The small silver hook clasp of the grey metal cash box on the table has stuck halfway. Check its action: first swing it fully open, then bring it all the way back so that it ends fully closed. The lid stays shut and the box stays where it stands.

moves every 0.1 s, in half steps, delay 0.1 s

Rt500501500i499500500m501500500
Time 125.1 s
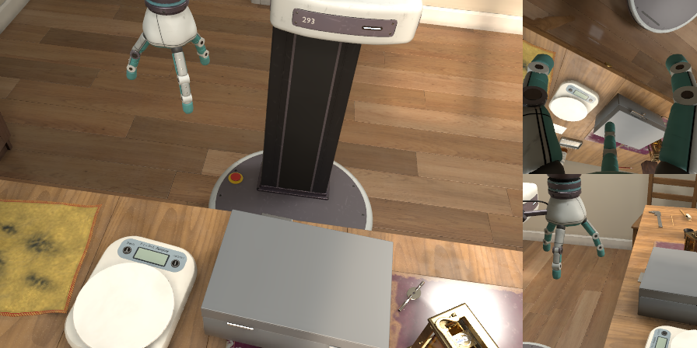C549 R475620403500600500599500486119t500431623i559534623m441534623e506527434

R509506495495502503500t500512500i490494500m510494500
R524514490491506509500
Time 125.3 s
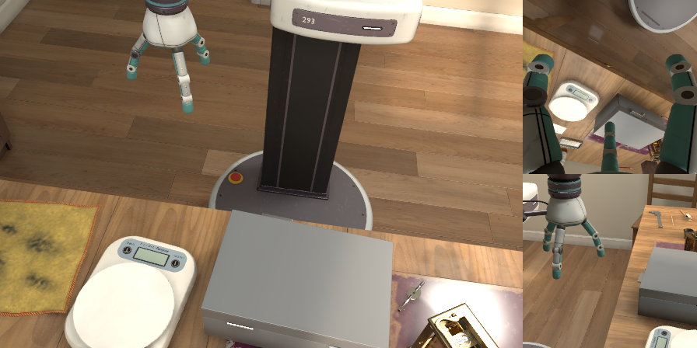C549 R475620403500600500599500486119t500432623i558534623m442534623e506527434

R542524480484512514500t500510499i491495499m509495499
R553532472477516517500t500507499i491495499m509495499
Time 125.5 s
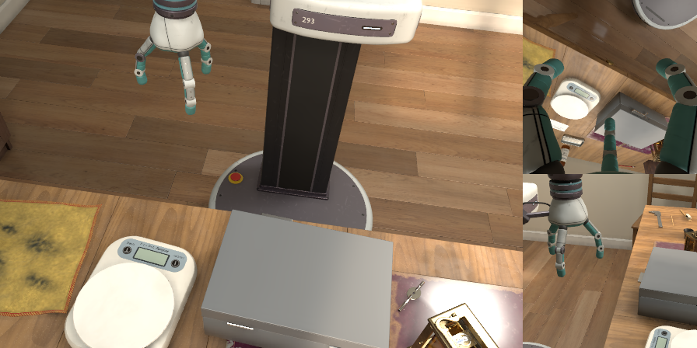C549 R478622401496600496599503483102t500442623i550529624m450529624e508526434

R562538465471518516500t500506500i490494500m510494500
R564542463468516513500t500505500i496497500m504497500
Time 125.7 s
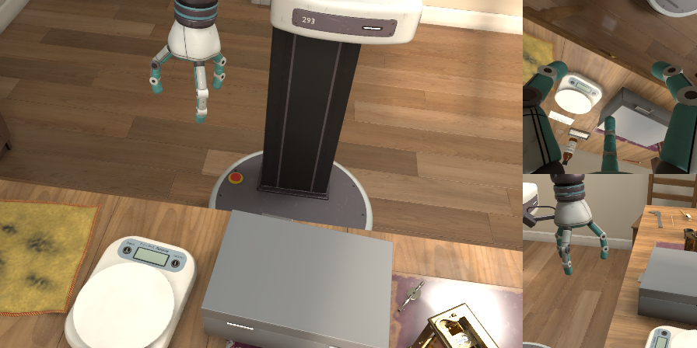C549 R485626397488598485597508475089t500447623i544525623m456525623e512525432

R565544461466516511500t500505500i495497500m505497500
R563544461465516507500t500507500
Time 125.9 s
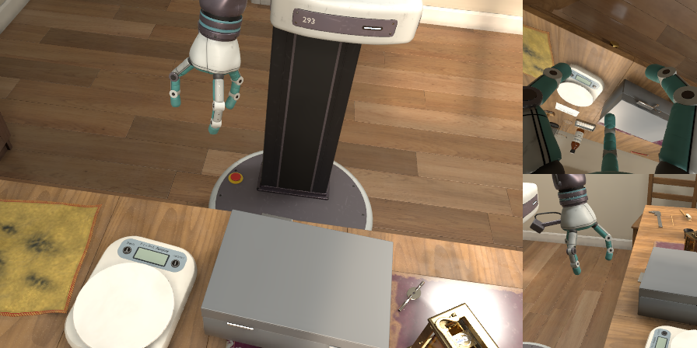C549 R489630394484596478595509471084t500449623i542524623m458524623e514525431

R563542459463514504500t500500501i493496500m507496500
R563542459462512500500t500510500i480489497m520489497
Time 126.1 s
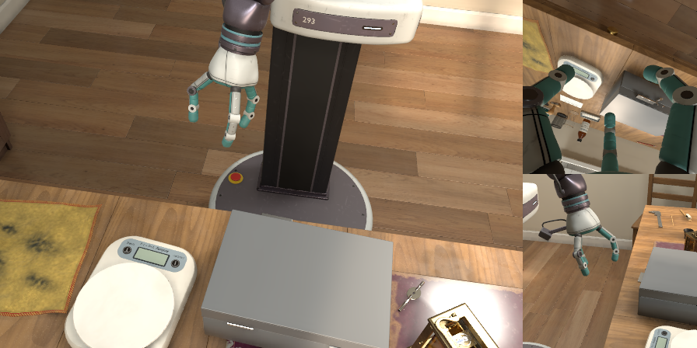C549 R495634390481593467593507464078t500453623i539523623m461523623e515527426

R563540461462512496500t500501500i499499500m501499500
R560538465462512494500t500512499i491495499m509495499
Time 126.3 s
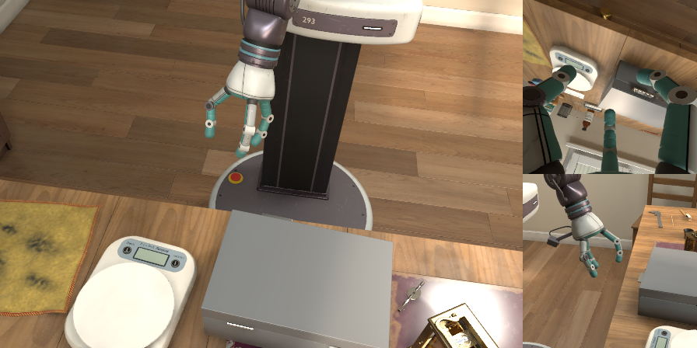C549 R501638386479588456592502460061t500457624i530517622m470517622e517531421

R558536468461510492500t500498500i510506501m490506501
R557534472461508490500
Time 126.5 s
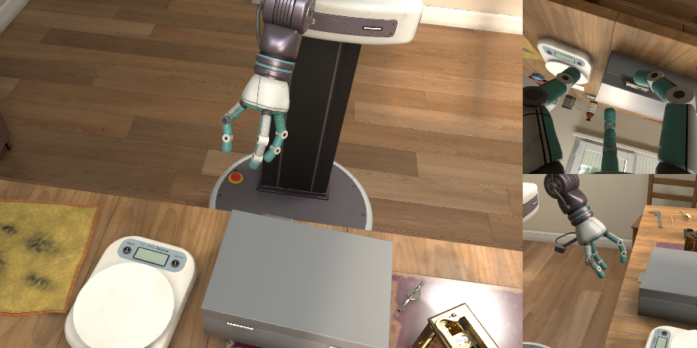C549 R507642382479582447590494456059t500460623i530517623m470517623e518537414

R554532476463508488500
R554528480464506486500
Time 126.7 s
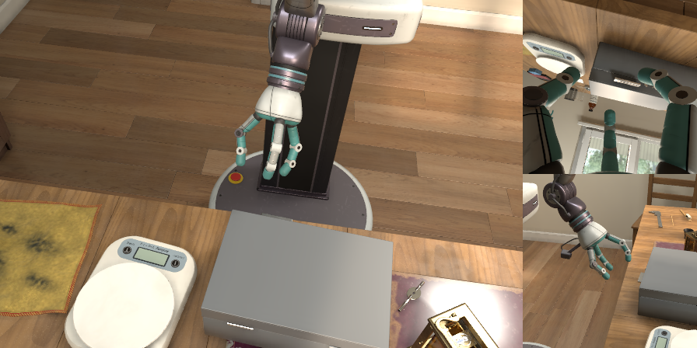C549 R514647379481574435588483455073t500456623i537521623m463521623e522549405

R553526484464504484500
R551524486462504482500
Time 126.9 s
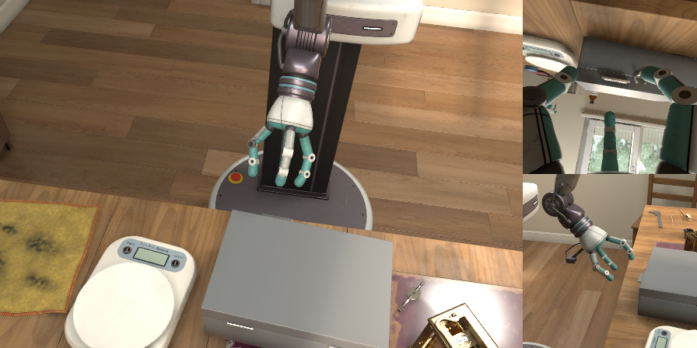C549 R518649377482568429586476455075t500456623i538522623m462522623e523554402

R549524487464502482500
R548522491465500480500
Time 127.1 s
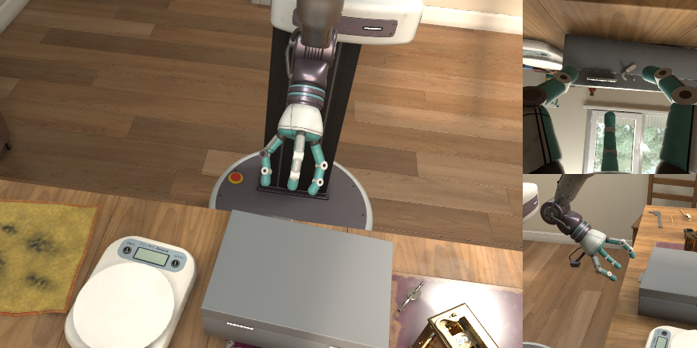C549 R523651375485560421584465458075t500456623i539522623m461522623e526563398

R541518494469500481500
R533514497476500484500
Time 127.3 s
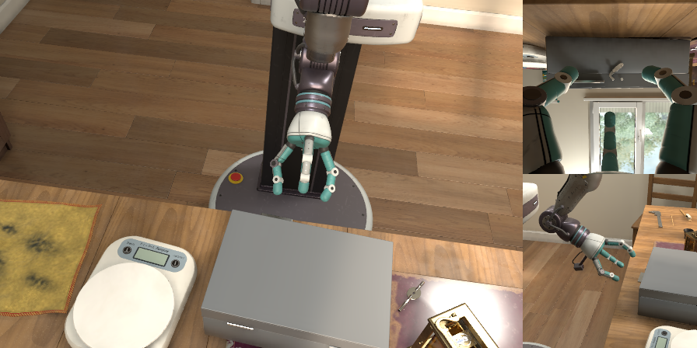C549 R528653374488551415581455462075t500456623i539522623m461522623e530573395

R519508497485498492500
R508504499
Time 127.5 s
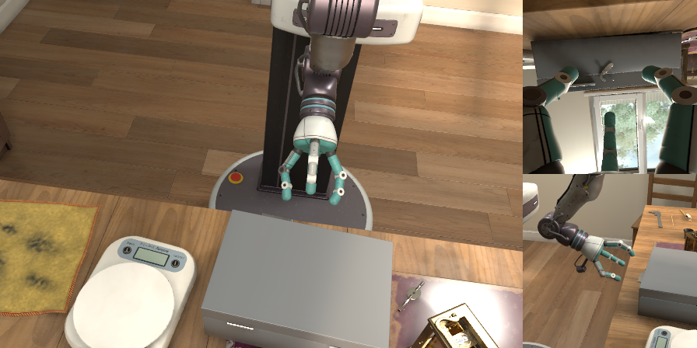C549 R531655374491545411579448466075t500456623i539522623m461522623e533582394

hold
R500498502
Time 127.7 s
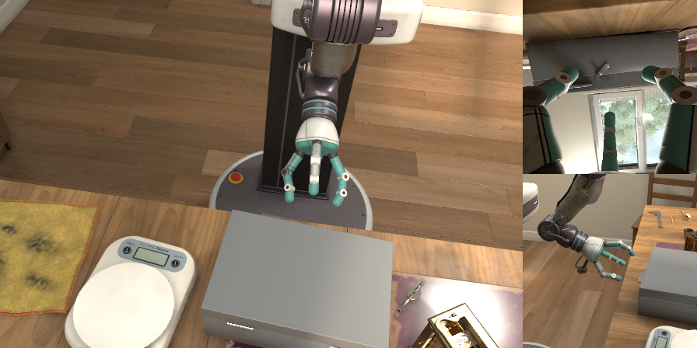C549 R531655374491544411579448467075t500456623i539522623m461522623e533582394

hold
Ri510506500
hold
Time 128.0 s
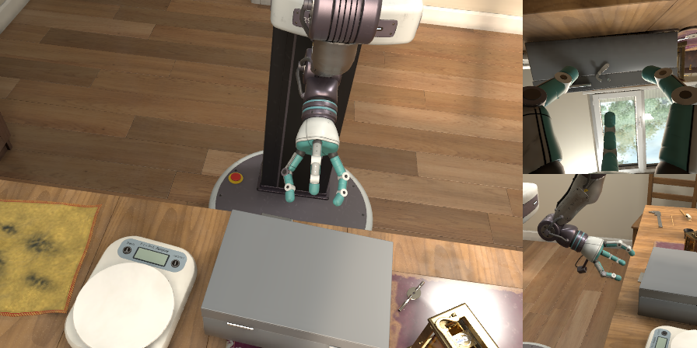C549 R531655374492544411579448467075t500456623i539522623m461522623e534582394

Ri509505500
Ri505503500
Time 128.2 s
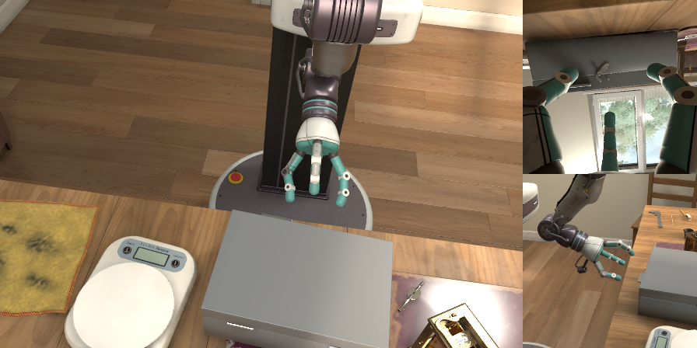C549 R532655374492544411579448467081t500456623i545526624m461522623e534582394

hold
hold
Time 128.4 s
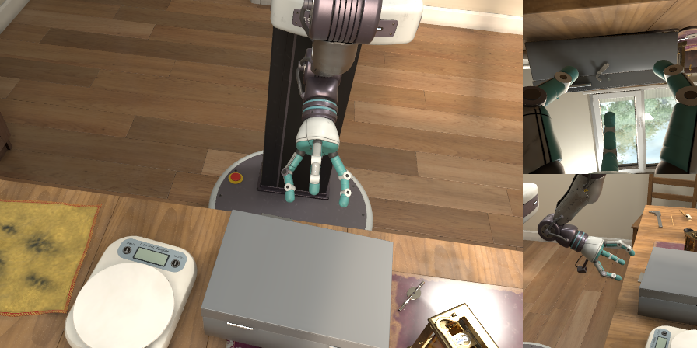C549 R531655374492544411579448467084t500456623i550529624m461522623e534582394

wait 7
R498498502
hold
hold
R498498502499502496500
R497496493496506487500
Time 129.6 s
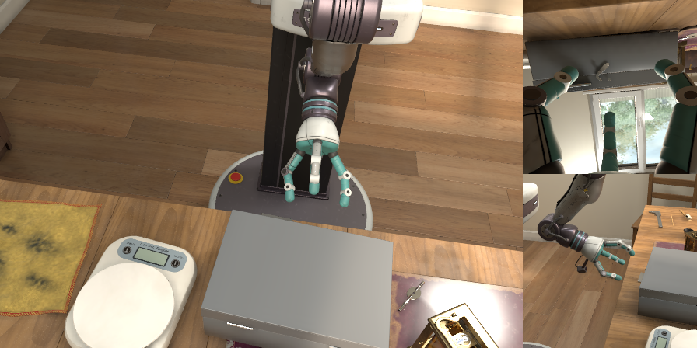C549 R531654374492544411579448467084t500456623i550529624m461522623e534582394

R494492487492512476500
R493488481490516470500
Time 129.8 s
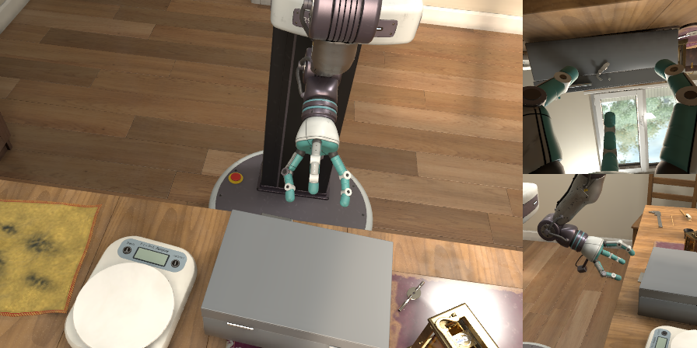C549 R531654373491543410576445466084t500456623i550529624m461522623e533582394

R495486481489516468500
R495486481489514468500
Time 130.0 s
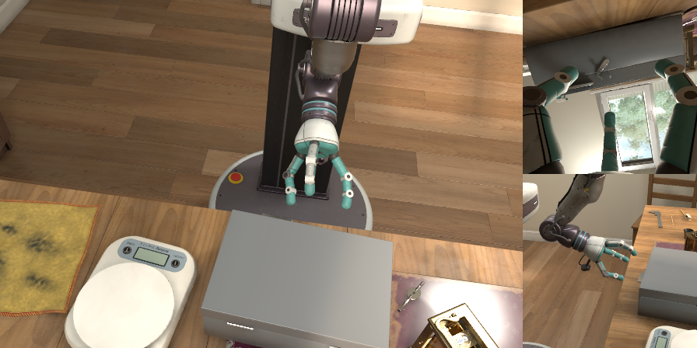C549 R531653371491541409568436464084t500456623i550529624m461522623e533581394

R495486481489514468500
R495488481491514468500
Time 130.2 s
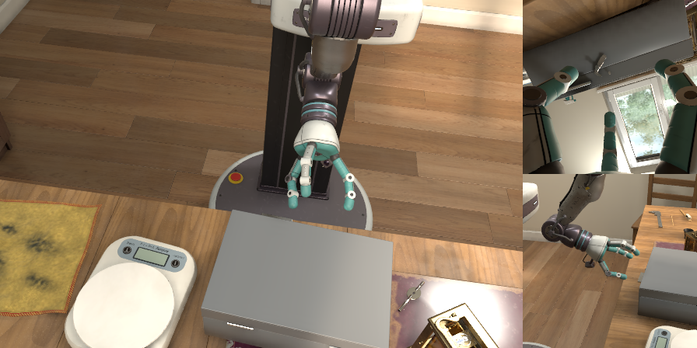C549 R530651369491538408556426464084t500456623i550529624m461522623e533580394

R495488481489514466500
R495488483489514466500
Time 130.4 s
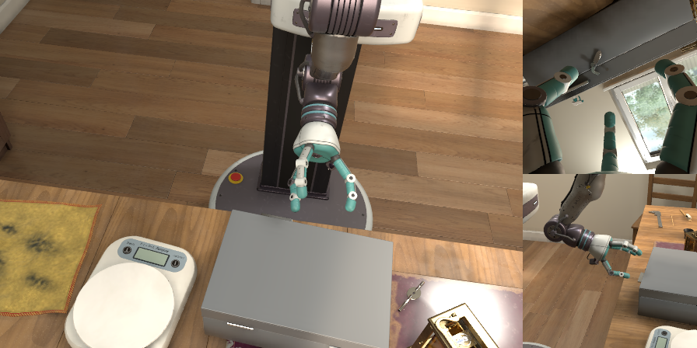C549 R530650367491537407549421464084t500456623i550529624m461522623e533579394

R495486483489512468500
R495486481489512468500
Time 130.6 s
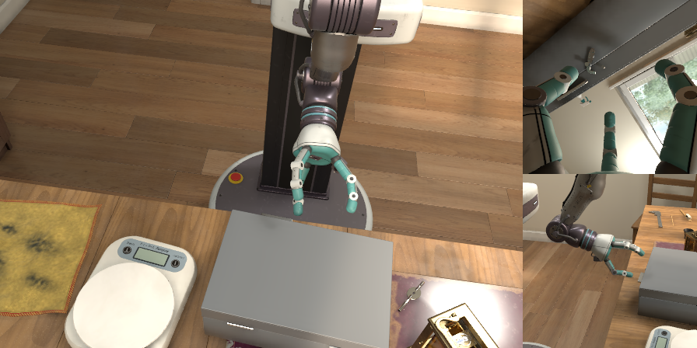C549 R530649365490534406537414465084t500456623i550529624m461522623e533579394

R495488481489512468500
R495488481489512466500
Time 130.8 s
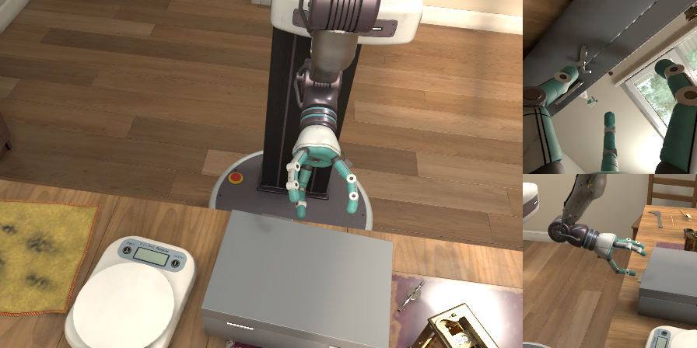C549 R529648363490532406526409467084t500456623i550529624m461522623e533578394

R495488483491510468500
R494494487493506481500
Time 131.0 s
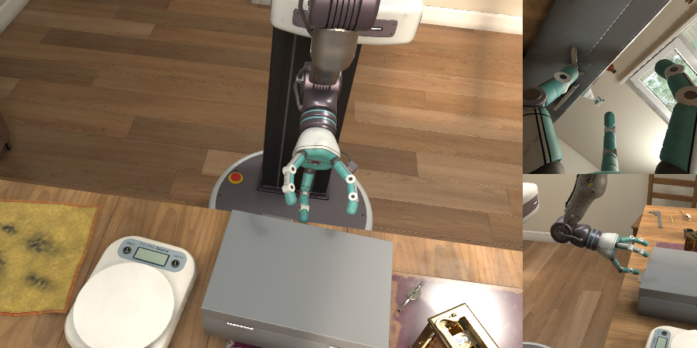C549 R529646360490529405510405470084t500456623i550529624m461522623e533577394

R493504491497504491500
R490514496
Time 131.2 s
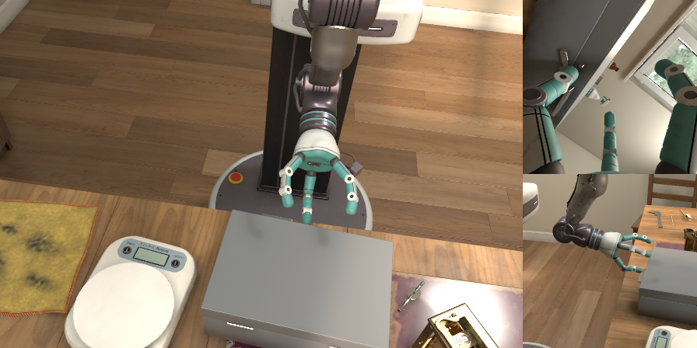C549 R528646359490528404505404472084t500456623i550529624m461522623e532577394

R488520502500502500500
R489518504
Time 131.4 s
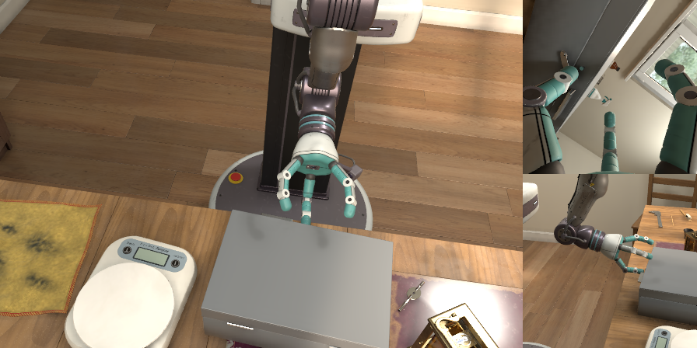C549 R528647358489528405503404472084t500456623i550529624m461522623e532578394

R491518503500502500500
R494516501
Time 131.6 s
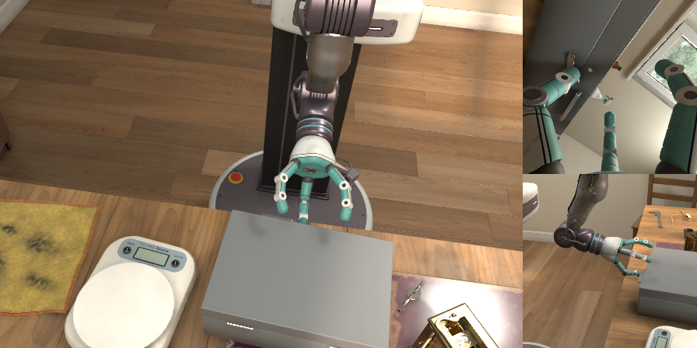C549 R527649359488527405504404472083t500458623i550529624m461522623e531580394

R496516501
R497508504
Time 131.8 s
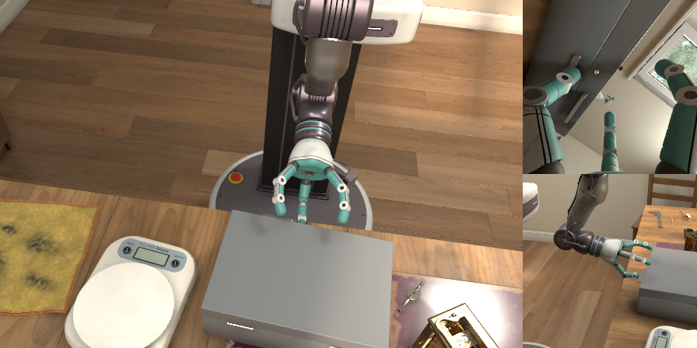C549 R526651359488527405503404472082t500459623i550529624m461522623e531582394

R497500504
R498498514
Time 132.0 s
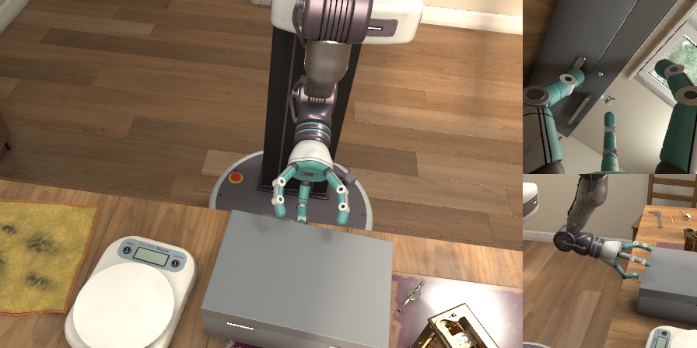C549 R526651359488527405503404472080t500462623i550529624m461522623e531583394

R499502522
R499516518
